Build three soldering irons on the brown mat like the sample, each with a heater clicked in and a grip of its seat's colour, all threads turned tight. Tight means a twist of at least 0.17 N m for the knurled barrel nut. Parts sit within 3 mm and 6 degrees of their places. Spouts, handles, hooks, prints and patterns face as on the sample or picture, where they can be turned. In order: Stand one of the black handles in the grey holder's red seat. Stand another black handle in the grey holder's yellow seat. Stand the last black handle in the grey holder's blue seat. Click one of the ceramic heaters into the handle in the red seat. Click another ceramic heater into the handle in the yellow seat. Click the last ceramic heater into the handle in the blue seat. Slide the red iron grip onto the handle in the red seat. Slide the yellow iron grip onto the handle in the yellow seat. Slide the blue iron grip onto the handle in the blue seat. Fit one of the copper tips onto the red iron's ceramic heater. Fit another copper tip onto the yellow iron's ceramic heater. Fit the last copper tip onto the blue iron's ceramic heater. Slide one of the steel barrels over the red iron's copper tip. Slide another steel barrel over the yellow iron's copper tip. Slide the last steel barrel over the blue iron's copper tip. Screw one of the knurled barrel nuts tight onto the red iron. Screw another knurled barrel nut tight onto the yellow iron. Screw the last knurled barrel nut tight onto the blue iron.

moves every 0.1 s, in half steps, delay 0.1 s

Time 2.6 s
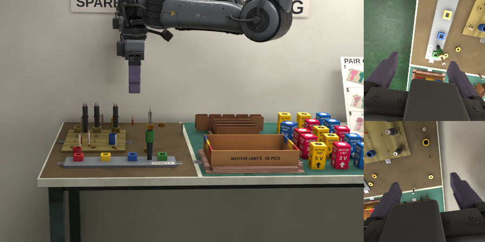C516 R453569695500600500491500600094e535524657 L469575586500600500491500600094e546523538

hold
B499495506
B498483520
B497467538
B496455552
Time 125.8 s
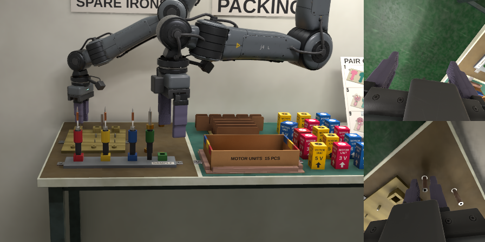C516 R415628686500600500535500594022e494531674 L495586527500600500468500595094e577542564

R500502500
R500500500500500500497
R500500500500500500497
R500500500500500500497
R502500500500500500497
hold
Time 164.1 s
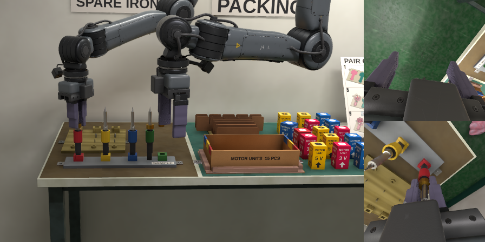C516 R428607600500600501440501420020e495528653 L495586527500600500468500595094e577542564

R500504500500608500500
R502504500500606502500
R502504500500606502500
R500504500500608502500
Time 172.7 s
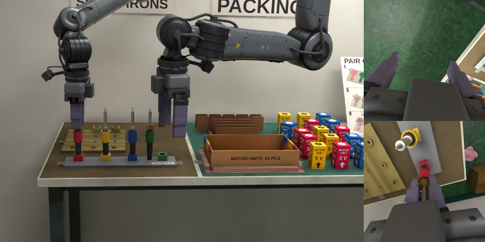C516 R428607600499600500487500401020e470507653 L496586527500600500468500595094e577542564

R500502500500606500500
R500500500500606500500
R500500500500606500500
R500500500500606500500
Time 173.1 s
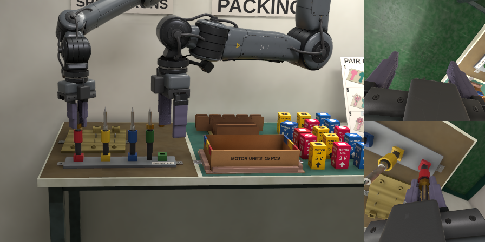C516 R428607600500600500419500441020e473511654 L496586527500600500468500595094e577542564

R500502500500606500500
R500502500500606500500
R500500500500606500500
R500500500500606500500
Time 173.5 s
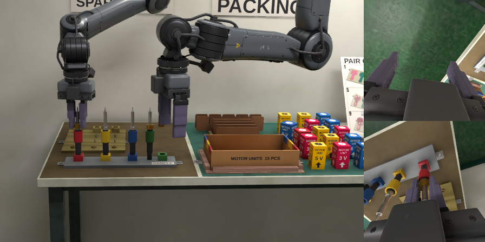C516 R428607600500600500402500518020e477515655 L495586527500600500468500595094e577542564

R500502500500606500500
R500500500500606500500
R500500500500606500500
R500502500500606500500
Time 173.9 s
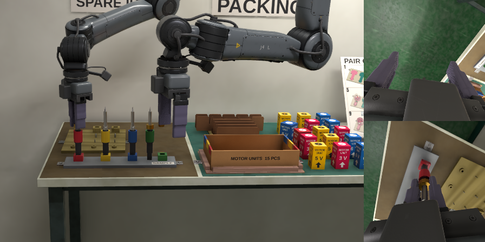C516 R428607600501600500446501584020e483521655 L495586527500600500468500595094e577542564

R500502500500606500500
R500500500500606500500
R500500500502606500500
R500500500502604500500
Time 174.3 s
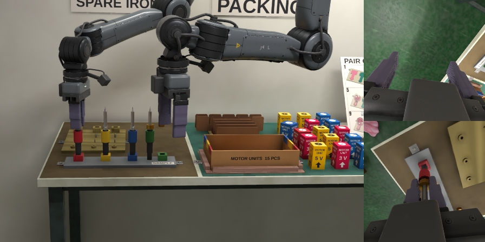C516 R428607600501600499524501597020e492527654 L495586527500600500468500595094e577542564

R500500500500604502500
R502502500500606502500
R500500500500606500500
R500500500502604500500
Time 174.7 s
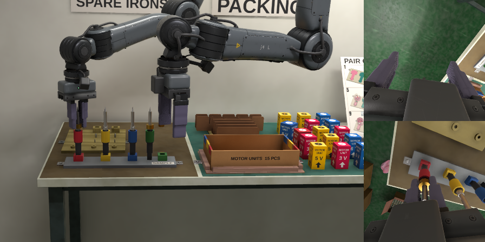C516 R428607600500600499587501549020e499530652 L495586527500600500468500595094e577542564

R500500500502604500500
R500500500500604500500
R500500500500604500500e506496483
R500500500502592500500
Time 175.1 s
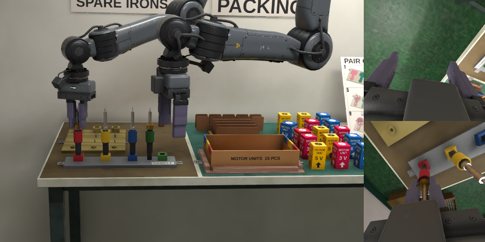C516 R428607600500600499596500471020e502530647 L495586527500600500468500595094e577542564

R500500500500574500500
R500500500500544500500
hold
hold
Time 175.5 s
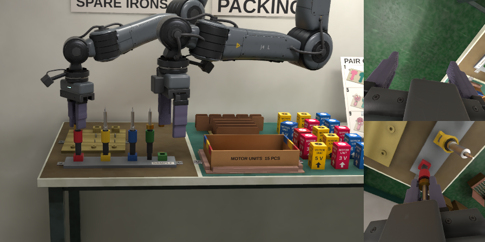C516 R428607600499600500573500432020e503529644 L495586527500600500468500595094e577542564

R500500500500498500512
hold
hold
hold
R500500500500496500500
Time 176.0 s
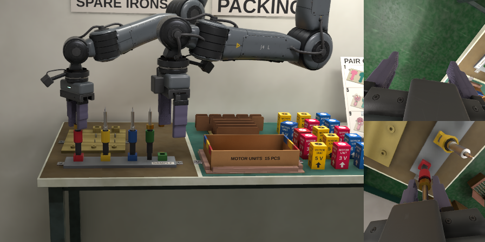C516 R428607600500600500573500432032e503529644 L496586527500600500468500595094e577542564

R500500500500470500500
R500500500500438500500
R500500500500414500500
R500500500500400500500
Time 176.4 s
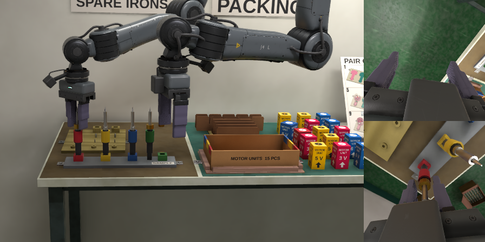C516 R428607600499600500587500451032e503530646 L496586527500600500468500595094e577542564

R500500500500396500500
R500500500500396500500
R500500500500394500500
R500500500500394500500e474494520
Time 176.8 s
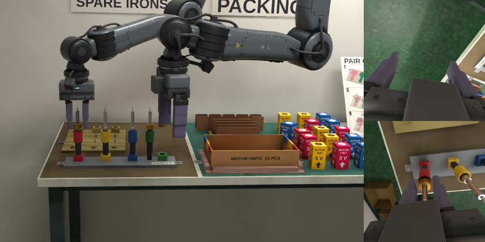C516 R428607600499600500596501527032e501531650 L495586527500600500468500595094e577542564

R500500500500396498500
R498500500500396498500
R500500498498394498500
R500500500500394498500
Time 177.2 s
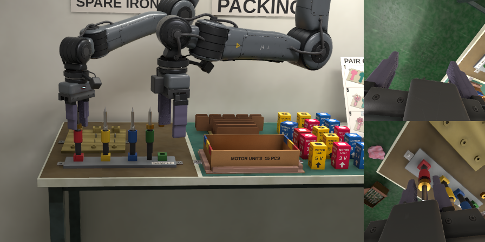C516 R428607600500600500547500588032e495529653 L495586527500600500468500595094e577542564

R500500500500396500500
R500500500500396500500
R502500500500396498500
R500498500500394498500
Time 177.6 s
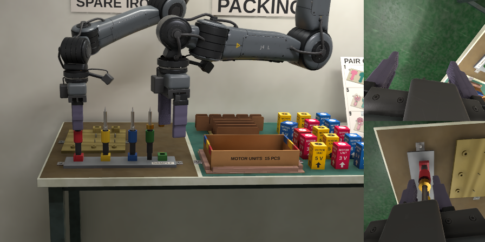C516 R428607600500600500468500595032e488524655 L495586527500600500468500595094e577542564

R498498500500396500500
R500500500500396500500
R500500502500396500500
R500500500500394500500
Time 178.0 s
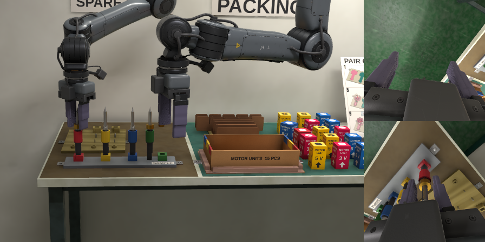C516 R428607600500600500409500542032e480518655 L495586527500600500468500595094e577542564

R500500500500394498500
R500500500500396498500
R498498500500396500500
R500500500500394500500
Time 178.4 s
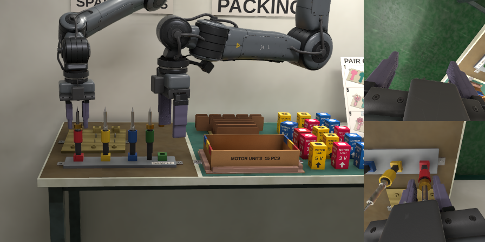C516 R428607600500600500407500464032e475513654 L495586527500600500468500595094e577542564

R500500498500394500500
R500500500500394500500
R500500500500394500500
R500500500500396500500
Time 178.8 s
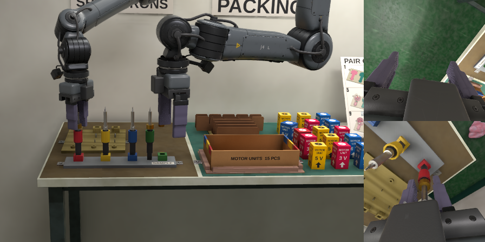C516 R428607600500600501462500408032e472508653 L495586527500600500468500595094e577542564

R500500500500408500500
R500498500500426500500
R500500500500458500500
R500500498500486500500
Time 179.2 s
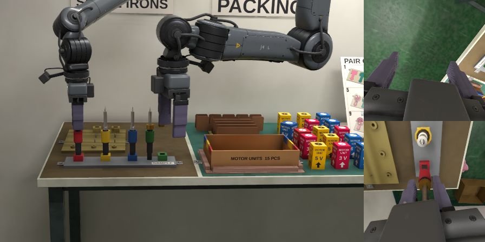C516 R428607600499600501530501405032e470505652 L495586527500600500468500595094e577542564

hold
R500500500500500500493
hold
hold
hold
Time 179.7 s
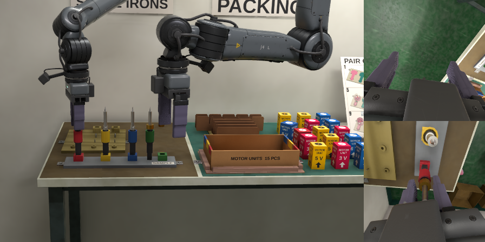C516 R428607600499600501536501407032e469505652 L495586527500600500468500595094e577542564

R500500500500502500493
hold
R500500500500500500493
hold
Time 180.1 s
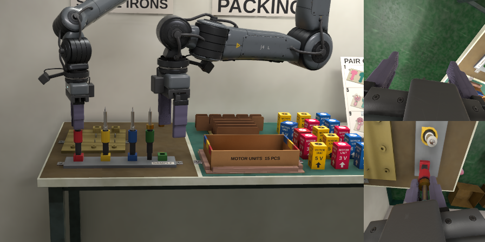C516 R428607600499600500536501407021e469505652 L495586527500600500468500595094e577542564

hold
hold
R500500500500532500500
R500500500500564500500
R500500500500586500500
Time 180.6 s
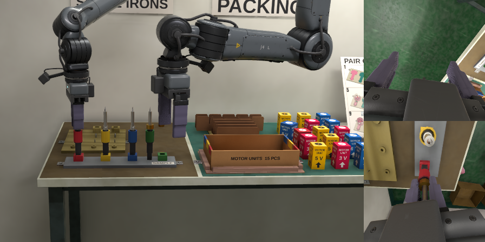C516 R428607600499600501533501406020e470505652 L495586527500600500468500595094e577542564

R500500500500598500500
R500500500500604500500
R500500500500606500500
R500500500500606500500
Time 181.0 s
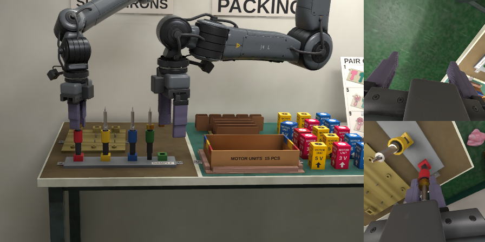C516 R428607600500600501457501410020e472508652 L496586527500600500468500595094e577542564

R500500500500604500500
R500500500500604500500
R500500500500606500500
R500500500500604502500
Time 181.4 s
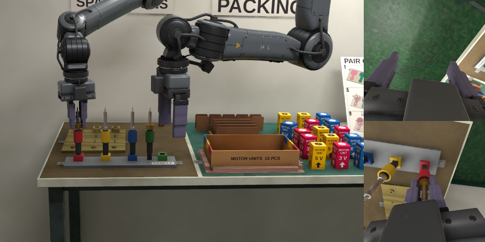C516 R428607600501600500405501469020e475512654 L495586527500600500468500595094e577542564

R500500500500604502500
R500500500500606500500
R500500500500606500500
R500500500500604500500
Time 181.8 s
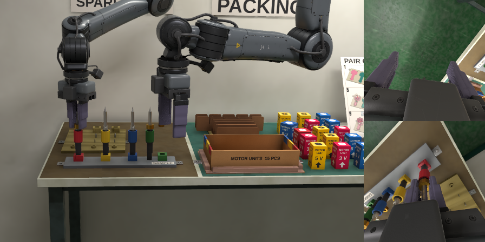C516 R428607600501600500412500547020e480518655 L496586527500600500468500595094e577542564

R500502500500604500500
R500502500500604500500
R500500500500606500500
R500500500500604500500
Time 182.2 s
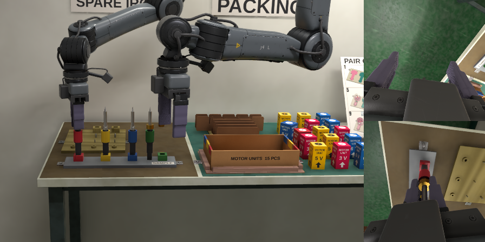C516 R428607600501600500472501596020e487524655 L495586527500600500468500595094e577542564

R500500500500604500500
R500500500502604500500
R500500500502604500500
R500500500502604500500
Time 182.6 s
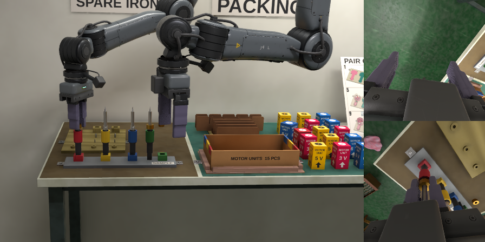C516 R428607600501600499550501586020e495529653 L496586527500600500468500595094e577542564

R500500500500604500500
R500500500500604502500
R502500500502604500500
R500500500502604500500e508498485
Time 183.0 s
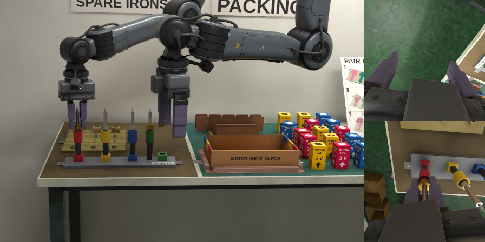C516 R428607600500600499597500524020e501531650 L495586527500600500468500595094e577542564

R500500500500602500500
R500500500500590500500
R500500500502574500500
R500500500502542500500
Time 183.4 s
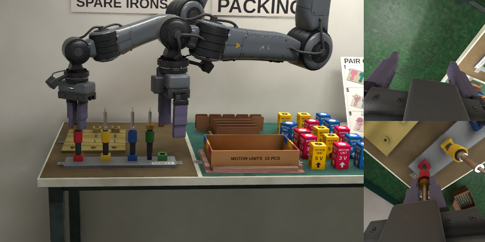C516 R428607600499600499587500451020e503530646 L495586527500600500468500595094e577542564

R500500500500514500500
hold
hold
R500500500500498500512
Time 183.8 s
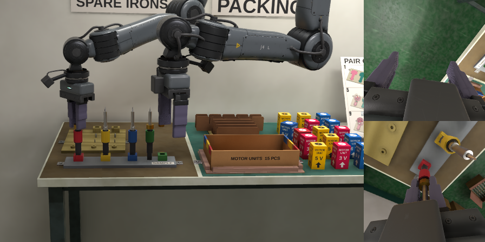C516 R428607600499600500576500435020e503529644 L495586527500600500468500595094e577542564

hold
hold
hold
hold
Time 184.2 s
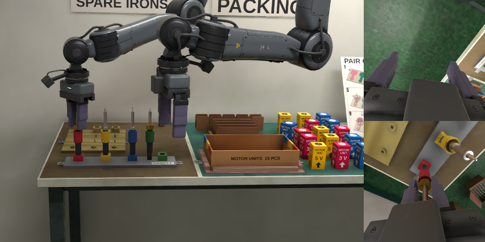C516 R428608600499600500576500435032e503529644 L495586527500600500468500595094e577542564

hold
R500500500500496500500
R500500500500470500500
R500500500500438500500
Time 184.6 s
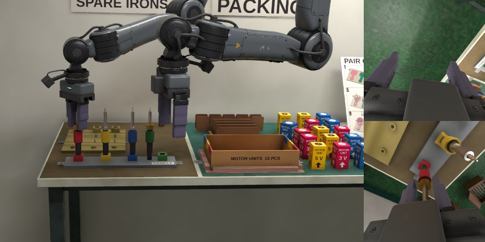C516 R428608600499600500579500439032e503529644 L495586527500600500468500595094e577542564

R500500500500414500500
R502500500500402500500
R500500500500396500500
R500500502500396500500e481498523
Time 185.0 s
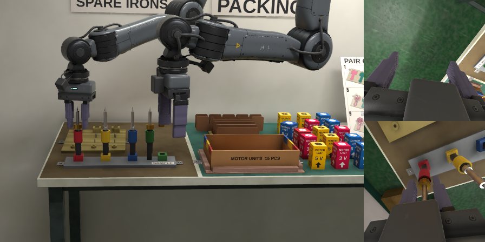C516 R428607600499600500600501501032e502531648 L495586527500600500468500595094e577542564

R500500500500396498500
R500500500500396498500
R500500498500396500500
R500500500500396500500
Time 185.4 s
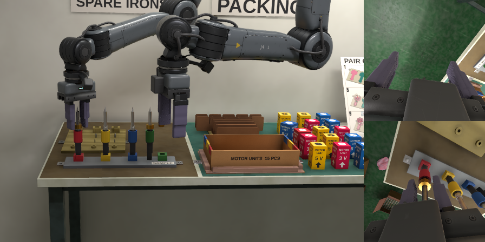C516 R428608600500600500569500573032e498529652 L495586527500600500468500595094e577541564

R500498500500396498500
R500500500500396498500
R500500500498396498500e459476508
R500500502500396500500
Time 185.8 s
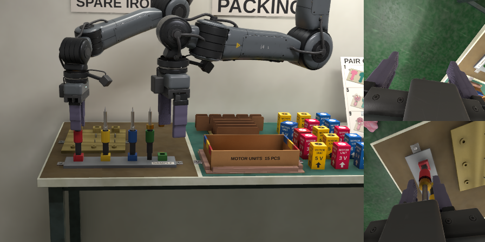C516 R428608599500600500495500600032e491526654 L495586527500600500468500595094e577541564

R498498500500396500500
R500500498500396498500
R500500500500396498500
R500500502500396500500
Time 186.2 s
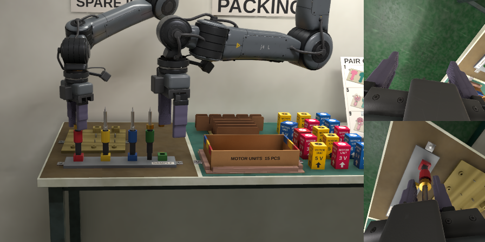C516 R428608599500600500425500566032e483520655 L495586527500600500468500595094e577542564

R500500502500396500500
R500500498500396500500
R498498498500396500500
R500500500500396500500
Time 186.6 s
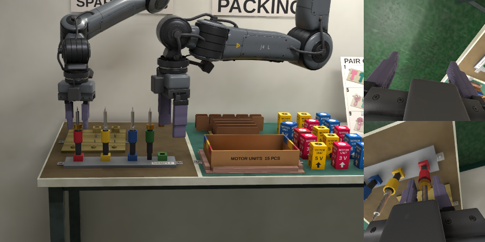C516 R428608600500600500400500492032e477515655 L495586527500600500468500595094e577542564

R500500500500396500500
R500500500500394500500
R500498498500394500500
R500500500500396500500
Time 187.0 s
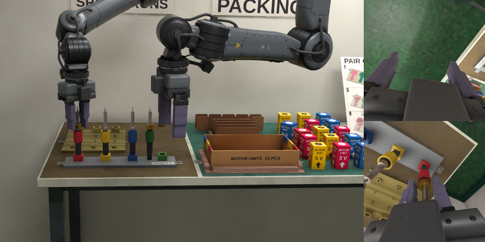C516 R428608600500600500437500422032e473510653 L495586527500600500468500595094e577542564

R500500500500396500500
R500500500500396500500
R500500500500394500500
R500500500500394500500
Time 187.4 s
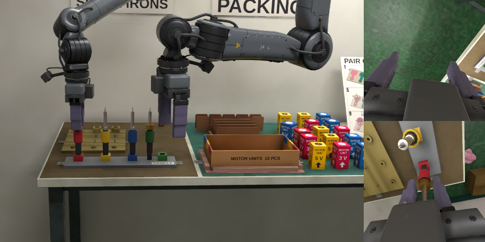C516 R428608600499600500512500401032e470506652 L495586527500600500468500595094e577542564

R500498500500394500500
R500500500500396500500
R500500500500396500500
R502500498500396500500
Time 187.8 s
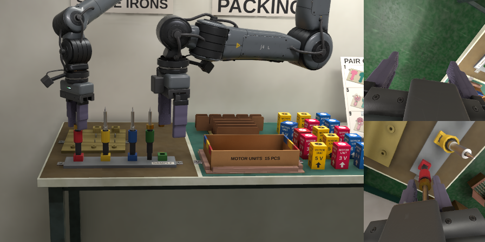C516 R428608600500600500580500440032e468503651 L495586527500600500468500595094e577542564

R500498498500394500500
R500500500500396500500
R500500500500408500500
R500500500500426500500
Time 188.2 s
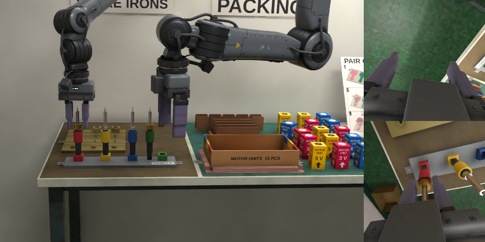C516 R428608600500600500599500514032e466499650 L495586527500600500468500595094e577542564

R500500500500458500500
R500500500500486500500
hold
R500500500500502500493
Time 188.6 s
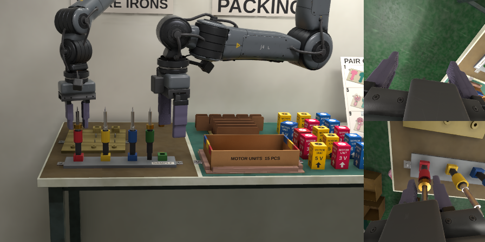C516 R428608600500600500592500540032e465497649 L495586527500600500468500595094e577542564

hold
R500500500500500500500
hold
hold
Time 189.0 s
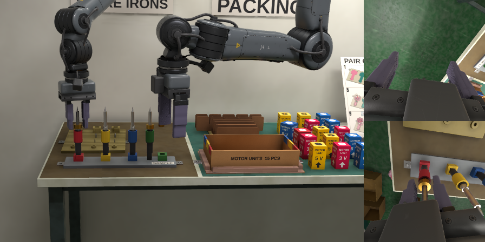C516 R428607600500600500592500540032e465497649 L495586527500600500468500595094e577542564

R500500500500500500493
hold
R500500500500500500493
hold
